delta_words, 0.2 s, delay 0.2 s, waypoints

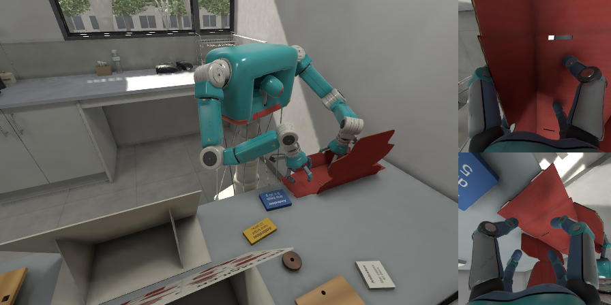R 294 552 646, 43 90 5, 78 -40 47, 70, tips 0 -42 123, 42 0 123, 0 42 123, -41 0 123. L 500 608 817, -7 98 18, 91 13 -40, 104, tips 0 62 122, 56 0 123, 0 -56 123, -57 0 122. Base. Camera 630, 0 57 82, 100 0 0

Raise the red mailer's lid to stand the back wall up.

R left 4 down 8 away 20 tipaway 1 cw 7 tipleft 16 open 10t500496500i504500500m500506500r494500500 L left 2 down 12 away 1 tipaway 2 close 17t500489501i494500500m500505500r491500499 B501500500
